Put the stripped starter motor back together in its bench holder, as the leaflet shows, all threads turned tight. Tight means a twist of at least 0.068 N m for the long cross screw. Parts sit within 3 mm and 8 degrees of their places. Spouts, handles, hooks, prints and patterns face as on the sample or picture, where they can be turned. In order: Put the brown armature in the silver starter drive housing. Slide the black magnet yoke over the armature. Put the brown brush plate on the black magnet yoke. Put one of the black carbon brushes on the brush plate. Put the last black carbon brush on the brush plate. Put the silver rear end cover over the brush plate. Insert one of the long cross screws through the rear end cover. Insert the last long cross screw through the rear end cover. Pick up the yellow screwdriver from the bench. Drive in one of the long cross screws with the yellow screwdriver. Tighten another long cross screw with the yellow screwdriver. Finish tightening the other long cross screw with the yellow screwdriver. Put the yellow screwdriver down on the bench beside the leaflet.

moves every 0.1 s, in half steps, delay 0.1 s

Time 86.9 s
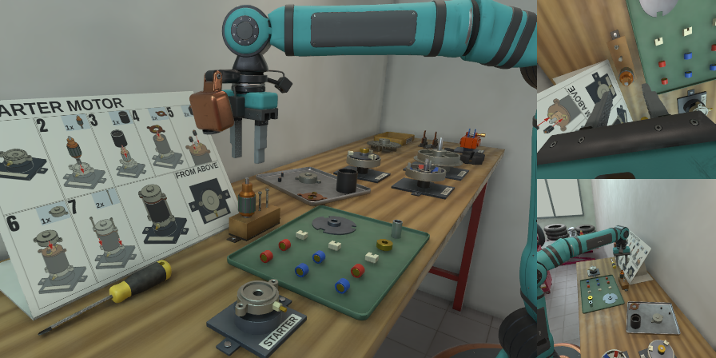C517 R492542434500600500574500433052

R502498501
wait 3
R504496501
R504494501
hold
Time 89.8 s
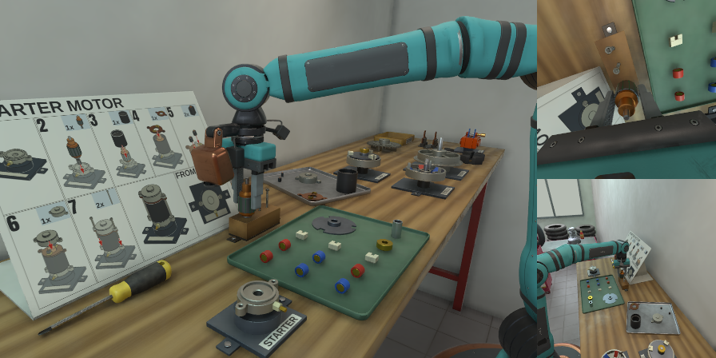C517 R492566434500600500574500433036

R502496501500500500494
hold
R503488500
R503474500
R504450495
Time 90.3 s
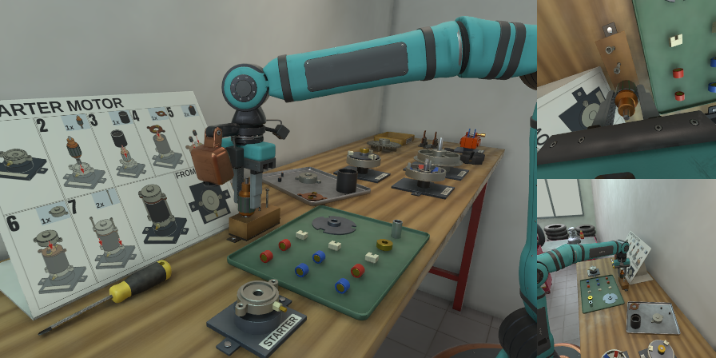C517 R492566434500600500574500433036

R504428490
R505422467
R510434431
R511452396
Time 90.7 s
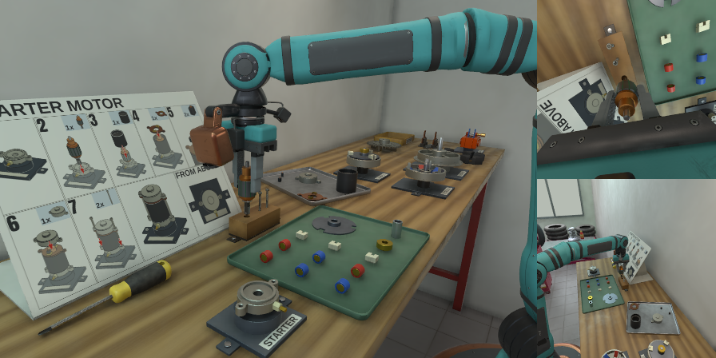C517 R492555431500600500574500433036

R513470373
R513482363
R515488359
R516490357
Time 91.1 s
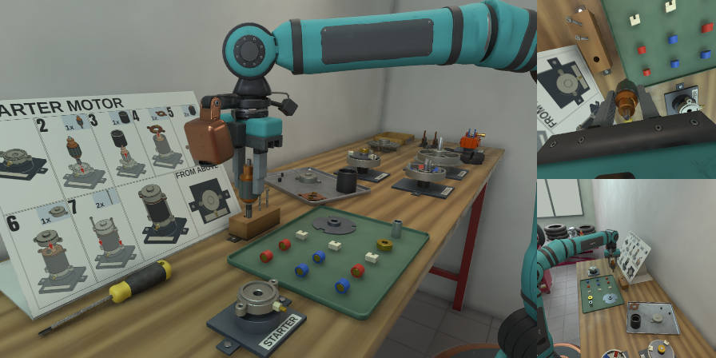C517 R494551411500600501574500433036

R516490357
R516490357
R516490357
R516492360
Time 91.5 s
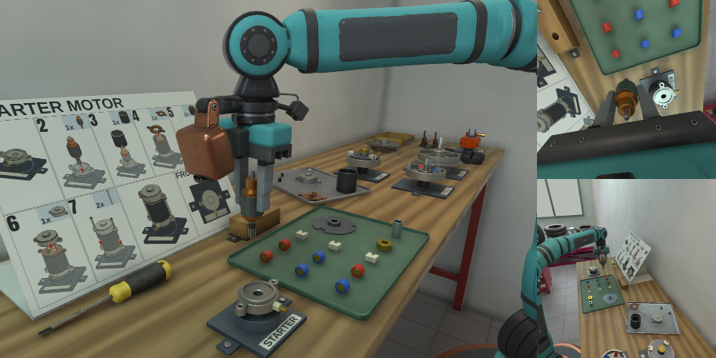C517 R496550387500600501574501433036

R515496364
R513504384
R510514416
R507518450
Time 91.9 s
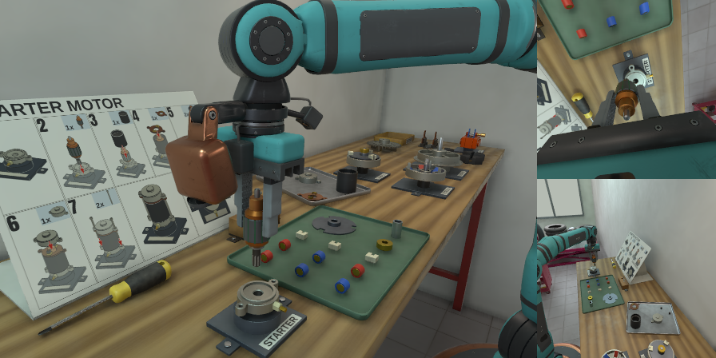C517 R498550366500600501574500433036

R504514477
hold
hold
hold
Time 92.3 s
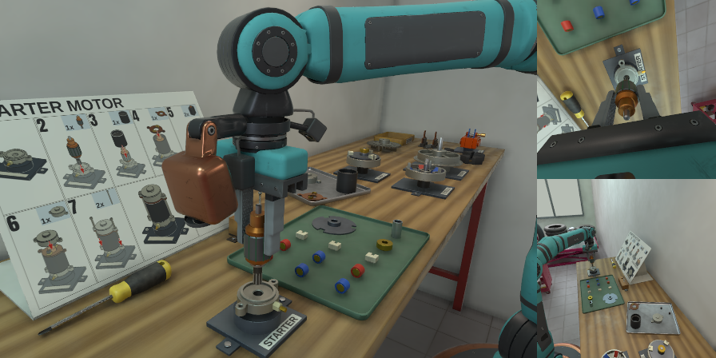C517 R498553362500600500574500433036

R504504501
R504512501499498502500
R506516502
R504518501
R504524501497500500500
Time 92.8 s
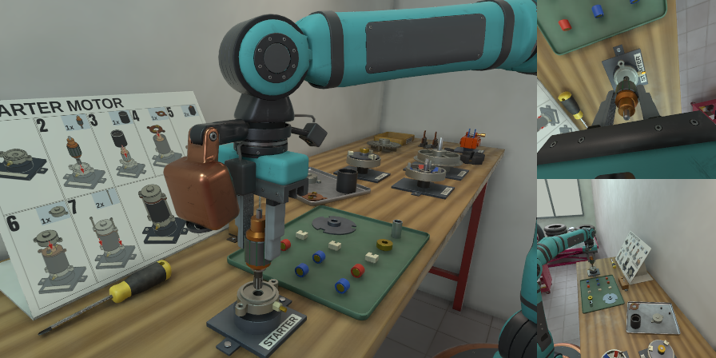C517 R498555362500600500575500433036

R503530500
R502532501
R503530500
R503522500500500500500
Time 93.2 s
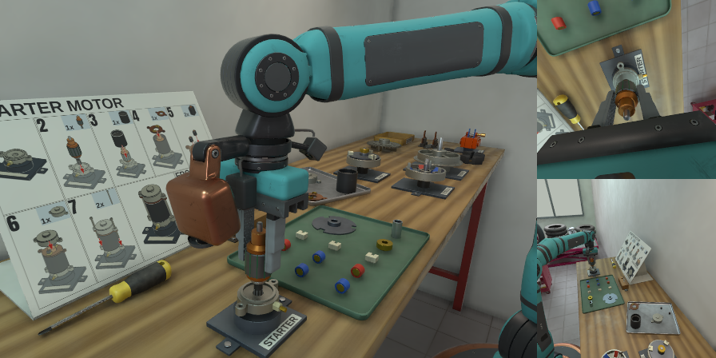C517 R499560362500600499575500433036

R503514500
hold
hold
hold
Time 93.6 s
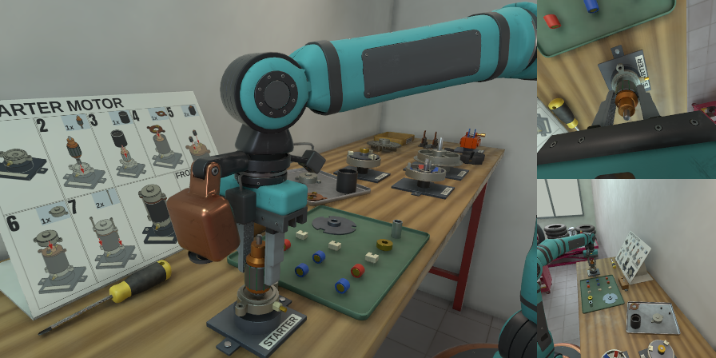C517 R499563362500600499575500433036

hold
R504498501500500500510
R504498501500500500509
hold
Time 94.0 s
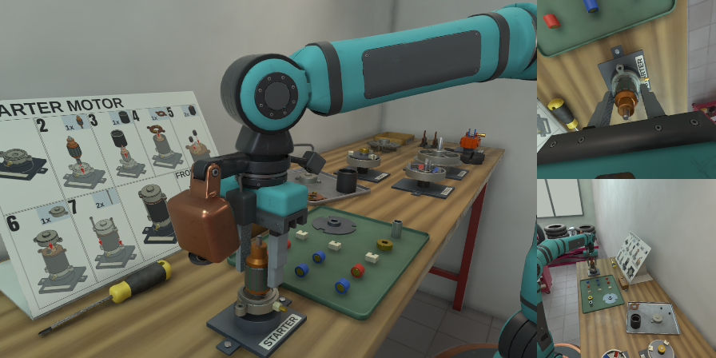C517 R499564362500600499575500433046

R502498501
hold
hold
hold
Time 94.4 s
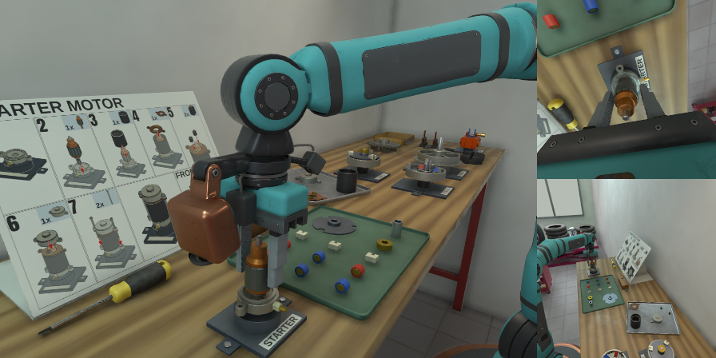C517 R499564362500600499575500433045

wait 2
R502482501
R503462503
R503432503
R505410504
R510406516
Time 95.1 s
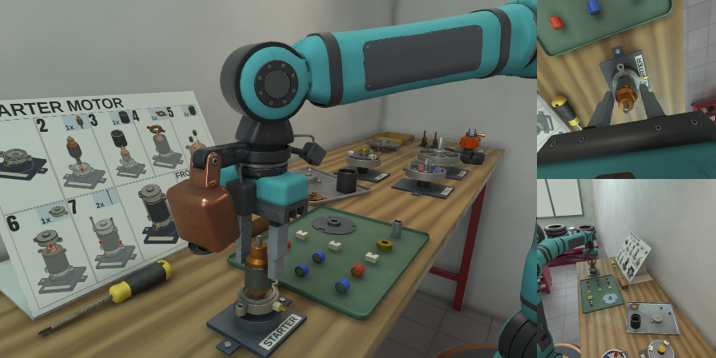C517 R499559362500600499575500433045

R518420534500502500500
R531446567
R543472596500504500500
R553492618500504500500
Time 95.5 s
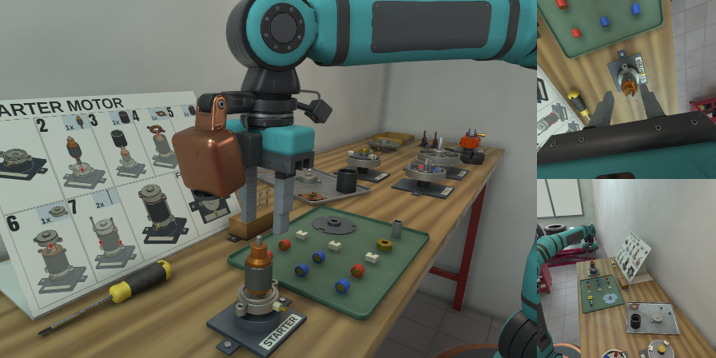C517 R501546367500600499574500433045

R555502628500506500527
R558508631
R558508631500504500500
R558510631500504500500
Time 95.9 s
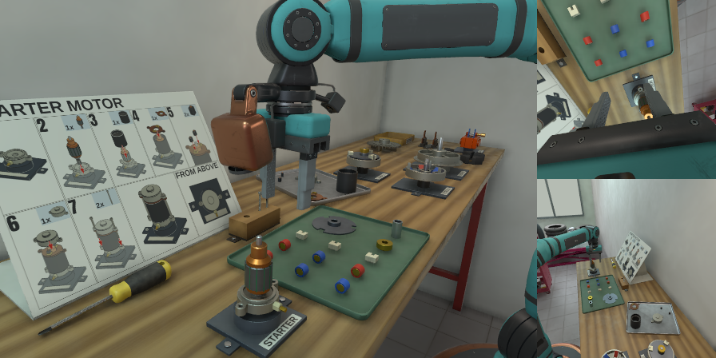C517 R509546386500600499572499431069

R558510631502504501500
R558510631503506500500
R560510632
R560510632503504500500
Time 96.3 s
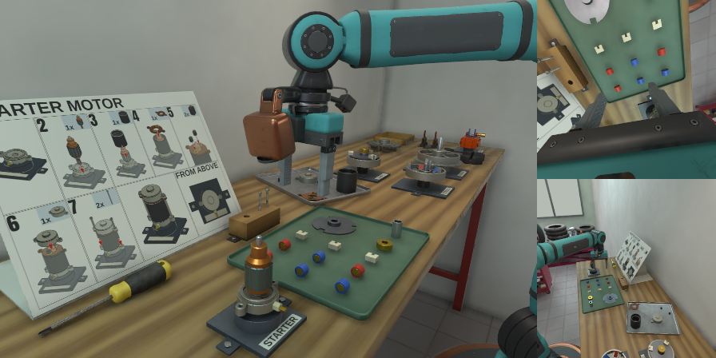C517 R518548407499600499571499429072

R557510632503504500500
R558510631503506500500
R557510632
R558510631501504498500
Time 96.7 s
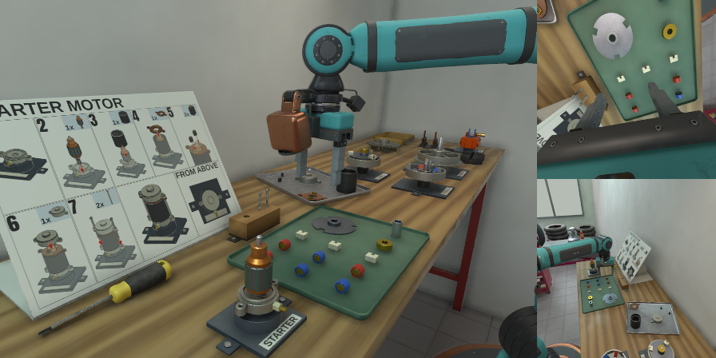C517 R527550429500600499569500427072

R557508632500504500500
R558510631501506498500
R560510632
R558510631503504500500
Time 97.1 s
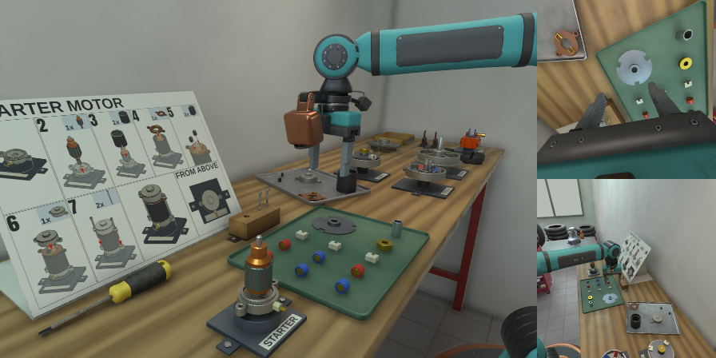C517 R536552450500600499567499426072

R557510632503504500500
R557510632503506500500
R557510632
R557510632503504500500
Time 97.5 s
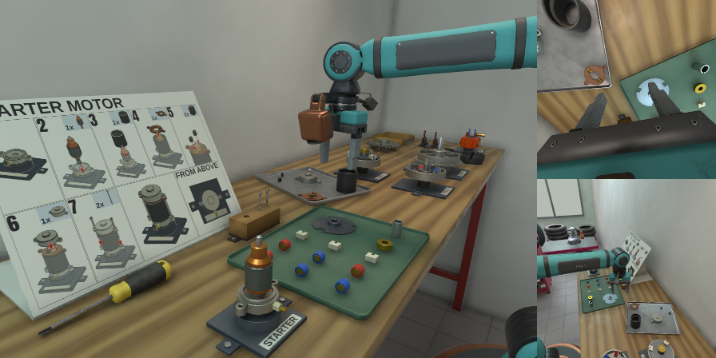C517 R546554471500600499565499424072

R558510631503504500500
R557514627503504500500
R552520617501504498500
R540526591501504498500
